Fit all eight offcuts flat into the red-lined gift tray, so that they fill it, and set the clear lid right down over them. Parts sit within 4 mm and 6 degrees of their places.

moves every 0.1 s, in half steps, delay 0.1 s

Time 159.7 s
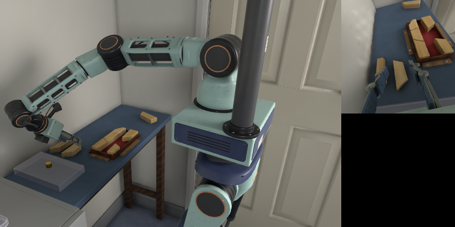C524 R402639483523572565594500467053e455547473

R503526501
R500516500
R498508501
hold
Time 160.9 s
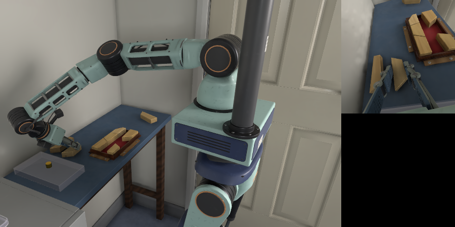C524 R402644484523572565594500467033e455551471

hold
R501484502500492500500
R504468505500484500500
R507464510500474500500e519456548
R508470514499464498500
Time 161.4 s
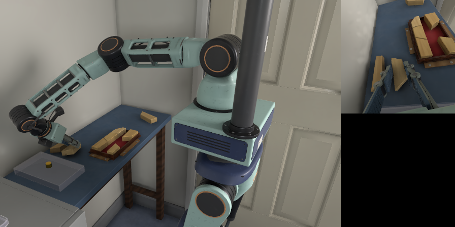C524 R402641484519572567596500473033e456547475

R511476515499454498500
R514478516500450500500
R515482520500450500500
R515486520499452498500
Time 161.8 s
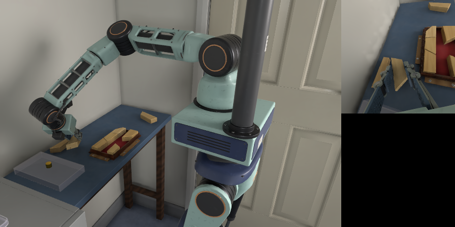C524 R405635487495572569600501507033e462535487

R516488517499448498500e548454553
R516488517499448498500e555454556
R519492518500450500500
R518494516500450500500
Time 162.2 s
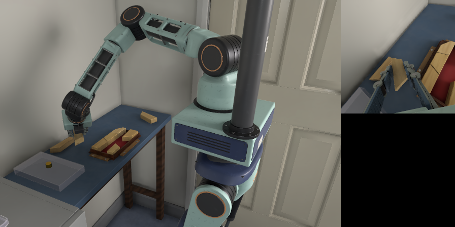C524 R408632491469572562590500544033e473524499

R522494514500448500500
R522494516497448499500
R524494516497448499500
R525496513498448501500
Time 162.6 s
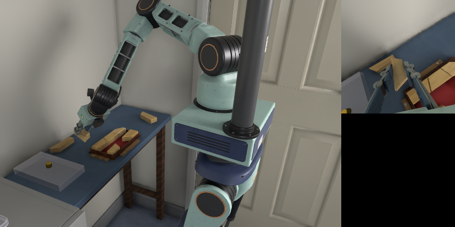C524 R413631494448572545566500576033e487515509

R527496512500448500500
R530496513500448500500
R529498511498448501500
R532498512498448501500
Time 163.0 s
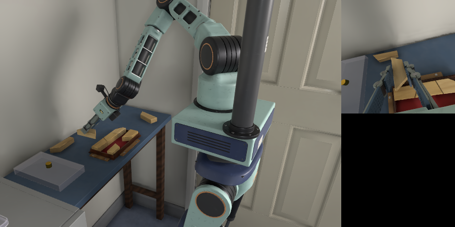C524 R419630497434572521531500595033e505509517

R533498511498448501500
R533500510498448501500
R535500511499448503500
R536500508499448503500
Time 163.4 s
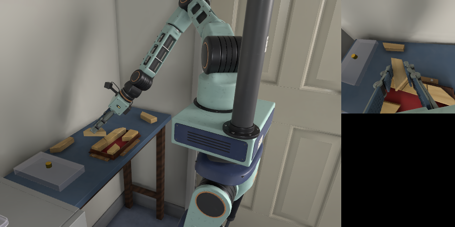C524 R426630499431572494492501600033e525510523

R538502507498448501500
R538502507498450501500
R539502505500450500500e554564509
R541504504500448500500e536560506
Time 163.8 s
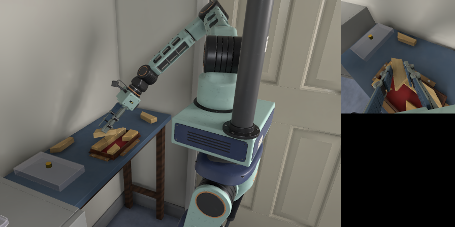C524 R435630501439572467454501589033e544522527

R543506503498448501500e515550504
R541508499498448501500e495542504
R539508498500452500500e480534504
R534510498499456498500
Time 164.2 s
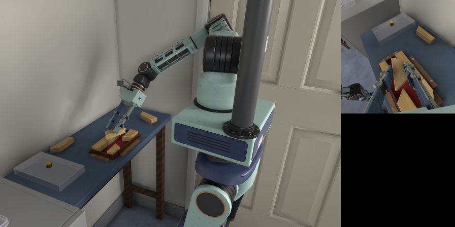C524 R444631502455571446423500564033e549533528

R528510499499464498500
R521512497500472500500
R514514498500482500500
R508512499500492500500
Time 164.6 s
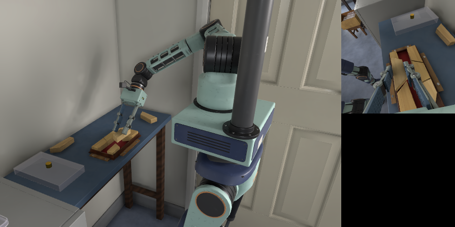C524 R451633501472571436409501540033e544538529

R504506498500496500500
hold
hold
R498502501
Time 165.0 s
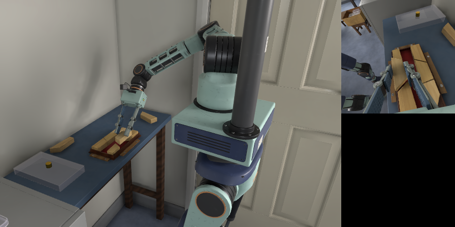C524 R452635501475571435407501536033e542539529

R498504501
R498508501501500502500
R500510500
R500510500
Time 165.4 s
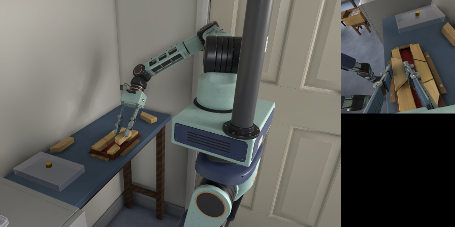C524 R452636501475571435407500536033e542540529

R500510500
R500512500
R500512500
R500512500
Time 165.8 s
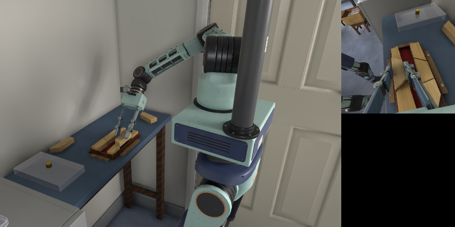C524 R452638501474571435407500536033e542541529

R500510500
R500510500
R500512500
R500512500e502512499
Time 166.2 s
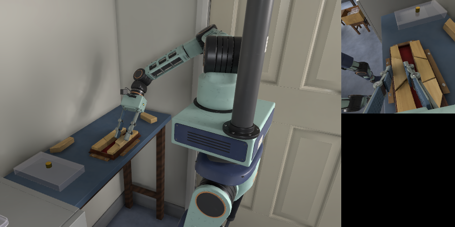C524 R452641501474571435407500536033e541543529

R502508499e502508499
R502504499e500504500
R500504500e500504500
Re500502500
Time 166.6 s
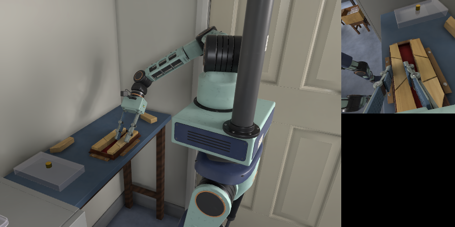C524 R452643501474571435407500536033e541544529

hold
hold
R500500500
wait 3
R500500500500500500511
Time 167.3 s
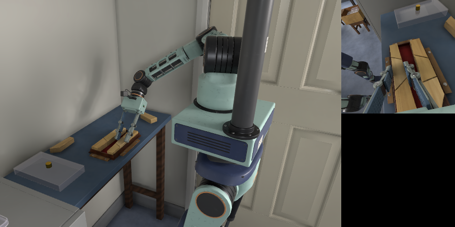C524 R452643501474571435407500536033e541544529

hold
hold
hold
hold
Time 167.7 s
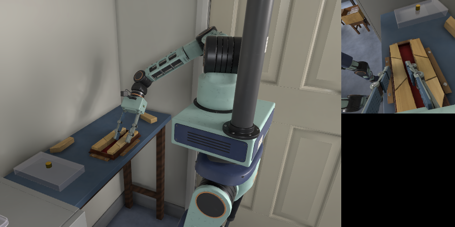C524 R452643501474571435407500536044e541544529

hold
R493482499500500500503
R481464497502500499507
R457456497
R435460496502502499503e452480499
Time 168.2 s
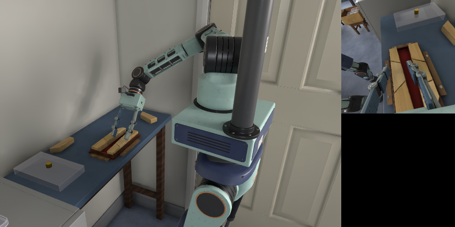C524 R449637501474572436407500536051e540541529

R412466495502502499500e437494497
R399472494504502498503
R395484494
R390490494504502500500
